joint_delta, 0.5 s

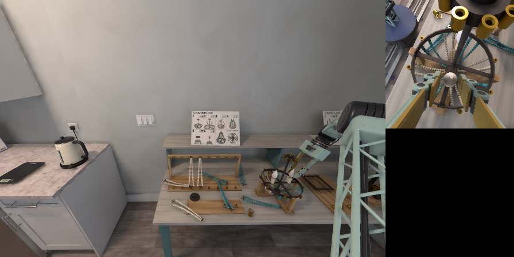R joints 41 61 61 16 79 33, 769 -526 205, -7 42 -90, 99 17 1, 42. Torso joints 166. Base. Camera 72 209 881, 91 -1 -42, -1 -100 0

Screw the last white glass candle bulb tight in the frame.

R427547390315613124500 B500500500
